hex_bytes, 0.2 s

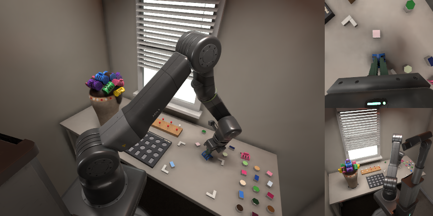R 287 633 550, -12 96 24, 89 0 45, 6. Base. Camera 672, 4 56 83, 100 -6 0

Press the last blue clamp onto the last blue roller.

8557F27198118017E7FFF800800800
